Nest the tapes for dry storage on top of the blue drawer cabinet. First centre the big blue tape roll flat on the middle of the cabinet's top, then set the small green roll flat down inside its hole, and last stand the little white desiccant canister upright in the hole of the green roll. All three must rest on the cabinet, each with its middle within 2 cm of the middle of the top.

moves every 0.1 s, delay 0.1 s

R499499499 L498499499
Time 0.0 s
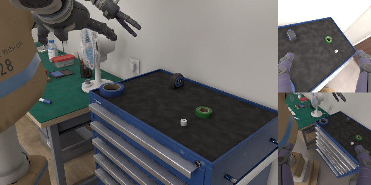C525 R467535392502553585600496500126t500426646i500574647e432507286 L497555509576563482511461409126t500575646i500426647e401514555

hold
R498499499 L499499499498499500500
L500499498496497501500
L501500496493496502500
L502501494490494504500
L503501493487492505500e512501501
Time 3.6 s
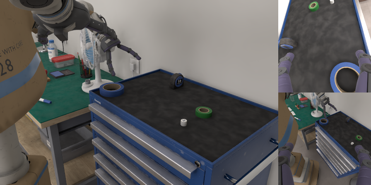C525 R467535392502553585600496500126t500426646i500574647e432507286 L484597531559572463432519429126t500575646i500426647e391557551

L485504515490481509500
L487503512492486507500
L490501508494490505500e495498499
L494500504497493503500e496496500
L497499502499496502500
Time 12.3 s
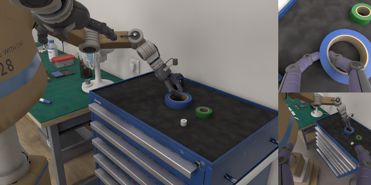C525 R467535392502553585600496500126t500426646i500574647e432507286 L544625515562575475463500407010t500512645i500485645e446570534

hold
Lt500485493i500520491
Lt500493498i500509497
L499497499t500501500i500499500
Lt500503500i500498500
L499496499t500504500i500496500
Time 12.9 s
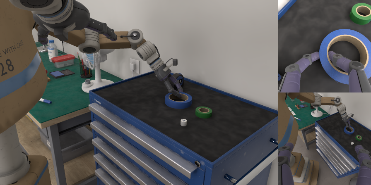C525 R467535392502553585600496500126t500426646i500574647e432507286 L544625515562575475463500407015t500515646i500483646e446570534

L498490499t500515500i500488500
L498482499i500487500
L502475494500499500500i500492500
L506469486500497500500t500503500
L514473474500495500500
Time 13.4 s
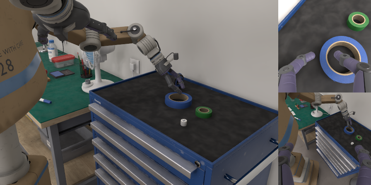C525 R467535392502553585600496500126t500426646i500574647e432507286 L545615513562575476465500406040t500529646i500472646e448568534

L521483462500495501500
L526491455501495501500i500500501
L526496454501495501500
L523501458500495500500
L519505464500495500500
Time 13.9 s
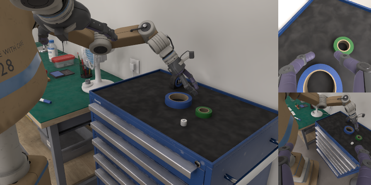C525 R467535392502553585600496500126t500426646i500574647e432507286 L560612489563576483474499403040t500528646i500472647e461568519

L512510476501496500500
L505513488501496500500
L500510496
hold
hold
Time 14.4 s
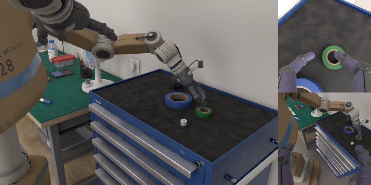C525 R467535392502553585600496500126t500426646i500574647e431507286 L562617484563576486478500402040t500528646i500472647e464570512

L499499500
L499499500
Lt500498500i500503500
L499503500t500495500i500506500
L499509500
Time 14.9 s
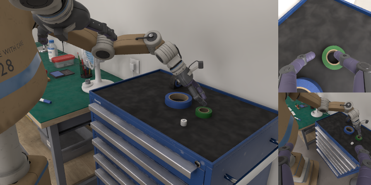C525 R467535392502553585600496500126t500426646i500574647e432507286 L562618484563576486479500402036t500526646i500474647e464570512

L499513500t500495500i500506500
L498514500t500495500i500506500
L498511500t500495500i500506500
L498508501t500495500i500506500
L499504501t500495500i500506500
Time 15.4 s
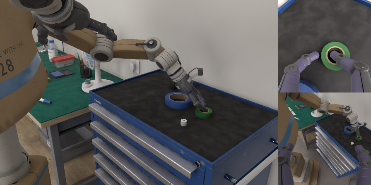C525 R467535392502553585600496500126t500426646i500574647e432507286 L563625484563576486478500402020t500519646i500482647e463572511

Lt500495500i500506500
L498498499t500495500i500506499
Lt500495500i500506499
Lt500499500i500502499
Lt500497498i500507497
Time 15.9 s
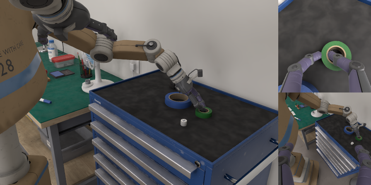C525 R467535392502553585600496500126t500426646i500574647e432507286 L562625484563576486478500402010t500514647i500487647e463572510

Lt500494497i500512495
Lt500491496i500514494
Li500512495
L499492500i500512495
L498484501e506491503
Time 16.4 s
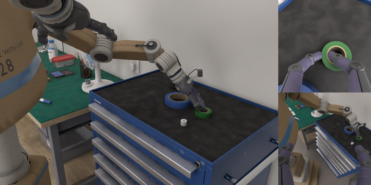C525 R467535392502553585600496500126t500426646i500574647e432507286 L563624484563576486478500402008t500513646i500489646e463572511

L496474503501500500500
L492467508503500500500
L482470518504500500500
L472480529505500499500e483506520
L466489537505499499500e476510524
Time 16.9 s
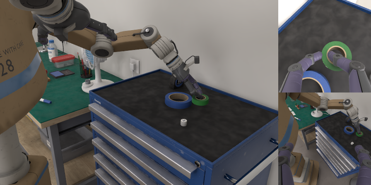C525 R467535392502553585600496500126t500426646i500574647e431507286 L556611491564576491479506403008t500513646i500489646e460570519

L465495539505499499500
L469500534505500500500
L475503527505500500500
L482507519505500500500
L489510509504500500500
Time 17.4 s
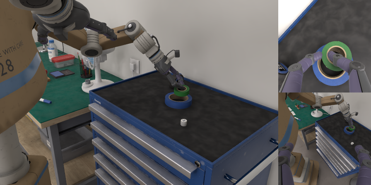C525 R467535392502553585600496500126t500426646i500574647e432508286 L542612508565576498479515403008t500513646i500489646e447573531

L495507503
hold
hold
hold
L499503499
L499509498
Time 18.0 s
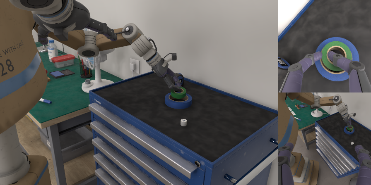C525 R467535392502553585600496500126t500426646i500574647e432508286 L541615509565576499480517404008t500513646i500489646e445574531

L499511498
L499511499500500499500
L499509500
L498508500
L498505499
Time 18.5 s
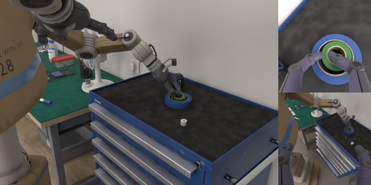C525 R467535392502553585600496500126t500426646i500574647e432508286 L541621509566575499480517404008t500513646i500489646e443576531

L499503499
hold
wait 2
Lt500496498i500506498
L499497500t500501500i500501500
Lt500502500i500498500
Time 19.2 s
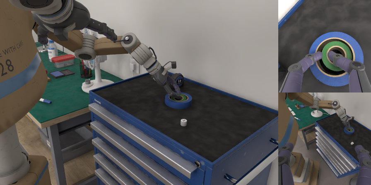C525 R467535392502553585600496500126t500426646i500574647e432508286 L541623509566575499480517404008t500514646i500489646e443576531

L499495500t500504500i500496500
L499488500496500501500
L499480500491500501500
L498473500489500502500i500497500
L498470501490500502500
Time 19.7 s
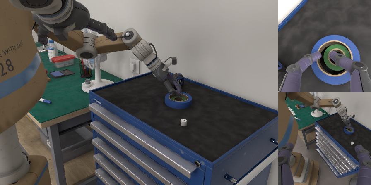C525 R467535392502553585600496500126t500426646i500574647e432508286 L542617509565576493480509402016t500518646i500485646e445574532

L499479500493500502500
L499491500
hold
hold
Li500499500
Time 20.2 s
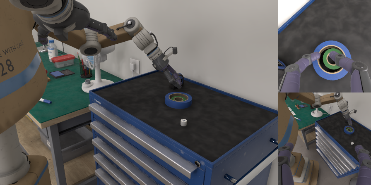C525 R467535392502553585600496500126t500426646i500574647e432508286 L541610509563576487479500402019t500518646i500483646e447571532

Lt500508503i500491503
L499498499t500526506i500473505
Lt500544503i500456503
Lt500545499i500453498
Lt500533495i500465495
Lt500517495
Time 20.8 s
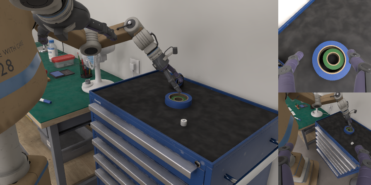C525 R467535392502553585600496500126t500426646i500574647e432508286 L541610509563576487479500402124t500571648i500431648e447571532

hold
hold
L499498492501501500500t500495500i500505499
L499499482501503501500t500485500i500511500
L499499472501504502500t500487500i500511500
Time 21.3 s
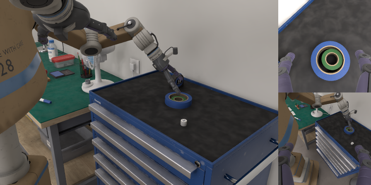C525 R467535392502553585600496500126t500426646i500574647e432508286 L541611504562577486477501403114t500565647i500434647e448572530

L499498465501504503500t500490500i500511500
L499498459500504503500t500494500i500511500
L499498455500504503500i500511500
L499499453501504503500t500496500i500511500
L499499452501504503500t500495499i500511499
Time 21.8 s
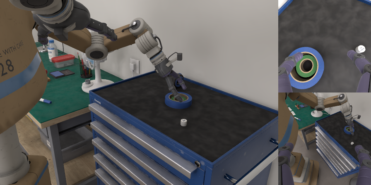C525 R467535392502553585600496500126t500426646i500574647e432508286 L541611481556581483470501405089t500555647i500450647e457573519

L499501452501504503500t500493499i500511495e518504465
L499504455501504503500t500492500i500512491e514505465
L499509461501504503500t500492499i500513485
L499513471501504502500t500492497i500511488
L499515484500504502500t500492493i500510492
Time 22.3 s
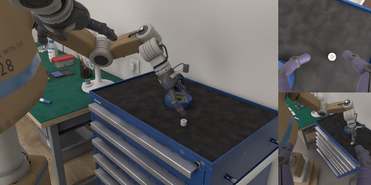C525 R467535392502553585600496500126t500426646i500574647e432507286 L541615461551584481463501407060t500544645i500468633e463575504

L498515494500503502500t500492490i500503497
L498509500t500488487i500504499
Lt500490491i500503500
Lt500492494
Lt500494498
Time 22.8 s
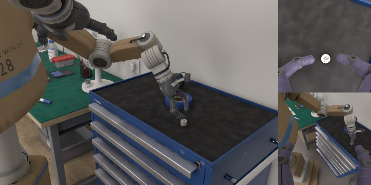C525 R467535392502553585600496500126t500426646i500574647e431507286 L541620459549585479461500408039t500530631i500474631e463576503

Lt500505504i500503499
Lt500505503i500501500
Lt500498499
L498498502
hold
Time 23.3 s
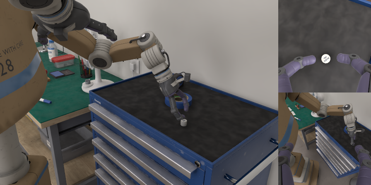C525 R467535392502553585600496500126t500426646i500574647e432507286 L541620460549585479461500408035t500527630i500475631e463576503

hold
hold
L499504499
L499510499
L499512500e495508497
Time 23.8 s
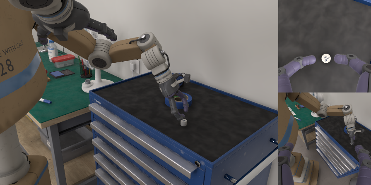C525 R467535392502553585600496500126t500426646i500574647e432507286 L541623460549585480461500408034t500526630i500475631e462577504

L498511500e494509495
L498508500e495507495
L499505500e497504496
Le499502497
hold
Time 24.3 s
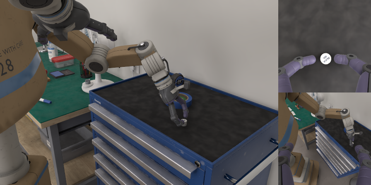C525 R467535392502553585600496500126t500426646i500574647e432507286 L541627459549585479461500408034t500526630i500475631e459580502

hold
Lt500489500i500512500
hold
Lt500490500i500511500
Lt500494500
Lt500504499i500502498
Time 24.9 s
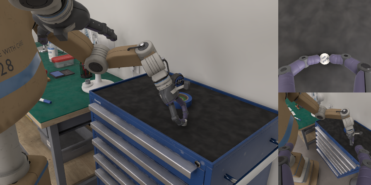C525 R467535392502553585600496500126t500426646i500574647e432507286 L541626459549585479461500408016t500517631i500484632e459580502

Lt500502498i500506496
Lt500502497i500507495
Lt500498499i500506498
Lt500496499
hold
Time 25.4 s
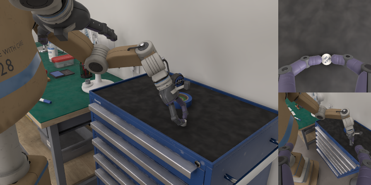C525 R467535392502553585600496500126t500426646i500574647e432507286 L541626459549585479461500408016t500520630i500487630e459580502

Lt500497499i500503499
L498495500
L499487501e504500493
L499478505500499500500t500498499e505500488
L499471512500497500500e507496487
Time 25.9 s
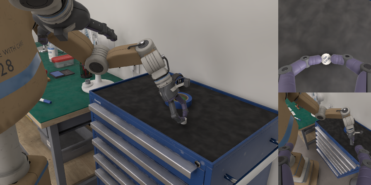C525 R467535392502553585600496500126t500426646i500574647e432508286 L541622460549585479461500408016t500519630i500487630e460581499

L499473526500495500500i500504498e507492497
L500483540500495500500t500497499i500505498e504491514
L500491550500496501500i500506497e500488530
L499496553500496501500i500505498e497488534
L499498552500495500500t500498499i500503499
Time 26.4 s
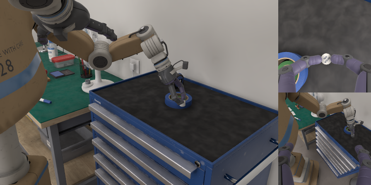C525 R467535392502553585600496500126t500426646i500574647e431508286 L542614481550585483469500405015t500519630i500487630e461576508

L499499550500495500500
L500501544500495500500
L499506535500495500500t500496498i500504498
L499509524500496500500
L499510512500496500500
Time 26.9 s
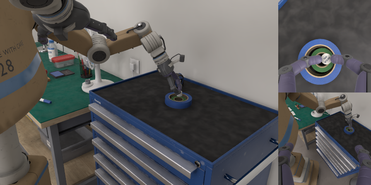C525 R467535392502553585600496500126t500426646i500574647e432508286 L542617502551585487477499403015t500519630i500487631e456575518

L498508504e496506496
L498503500
hold
hold
hold
hold
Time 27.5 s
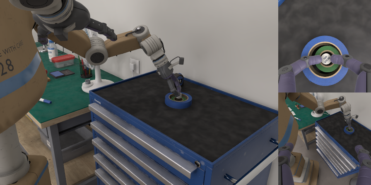C525 R467535392502553585600496500126t500426646i500574647e432507286 L542620504552585489479499402015t500519630i500487631e455577518

hold
L499498498
L499498497
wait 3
L498500500t500497499
L498502500
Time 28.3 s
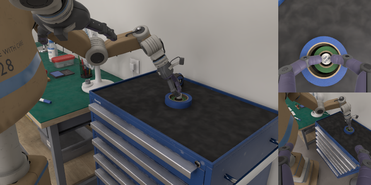C525 R467535392502553585600496500126t500426646i500574647e432507286 L542620503552585489479499402015t500519630i500487631e455577517

L498503500
L499503500
L499503500
L498503500
L498503499
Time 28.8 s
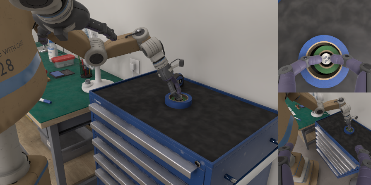C525 R467535392502553585600496500126t500426646i500574647e432507286 L542622503552585489479499402015t500519630i500487631e454578517

L498503499
L498504499501500499500
L498503500
L499502500
L499500500
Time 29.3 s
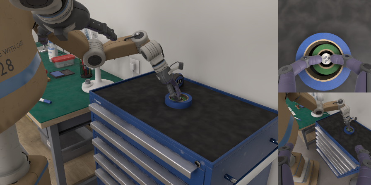C525 R467535392502553585600496500126t500426646i500574647e432507286 L542625503552585489479500402015t500519630i500487631e452579517

hold
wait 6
Lt500499499i500502499
Lt500500501i500501500
Lt500502500i500498500
Lt500505500i500495500
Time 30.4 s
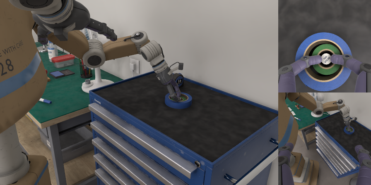C525 R467535392502553585600496500126t500426646i500574647e432507286 L542625503552585489479500402015t500519631i500487631e452579517

Lt500506500i500494500
Lt500504500
Lt500503500
hold
L498493500
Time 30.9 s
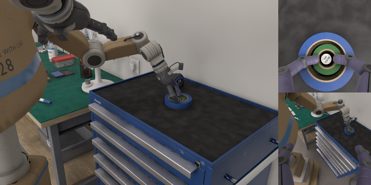C525 R467535392502553585600496500126t500426646i500574647e432507286 L542625503552585489479500402026t500525630i500482631e452579517

L498483500
L499474500t500498500i500498500
L499468499t500496500
L499472500
L499485500
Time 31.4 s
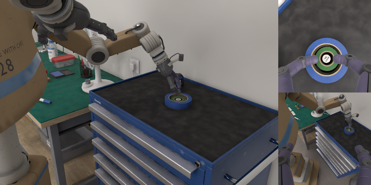C525 R467535392502553585600496500126t500426646i500574647e432507286 L542613503553584489479501402026t500522630i500480631e457575517

Lt500499500
hold
hold
L495491500499500496500t500512501i500488501e494502506
L491484500498500492500t500515508i500476516e485506512
L487478501497500488500t500529515i500467515e476509519
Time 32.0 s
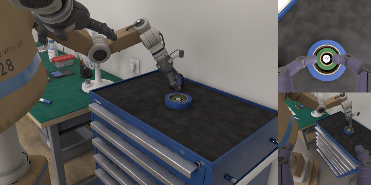C525 R467535392502553585600496500126t500426646i500574647e432507286 L541610503557581488479500402043t500530632i500471635e454576520

L484474501497500485500t500532514i500462512e469509524
L482472500497500484500t500533509i500469504e465508524
L483470500496501484500i500478500e466509518
L486473500496501486500t500515499e472510510
L489479500497500489500t500507499
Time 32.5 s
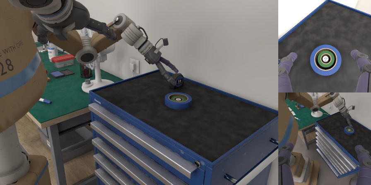C525 R467535392502553585600496500126t500426646i500574647e432508286 L534596504575564484479500402125t500569647i500428647e437580530

L493488500499500494500i500499500
hold
hold
hold
hold
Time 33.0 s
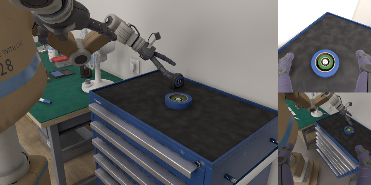C525 R467535392502553585600496500126t500426646i500574647e432507286 L532593504580558483479500402126t500575646i500426647e434582531

hold
hold
hold
hold
hold
